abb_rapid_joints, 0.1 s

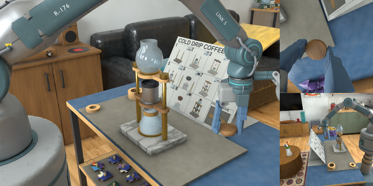R joints 10 54 81 -1 43 115, 672 -119 82, 2 -1 -100, 82 -57 2, 54. Torso joints 202. Base. Camera 44 -644 542, 45 80 -39, 86 -50 -4
MoveAbsJ [10.4,54.2,81.3,-0.6,43.1,115.1], vmax, fine, tool0;
g_MoveTo 53.8;
Set_torso [201.8];
Set_base [0.0,0.0,0.0];

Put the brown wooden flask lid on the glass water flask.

MoveAbsJ [9.1,48.8,83.0,-0.5,47.2,116.2], vmax, fine, tool0;
g_MoveTo 48.1;
Set_base [0.1,0.2,0.0];
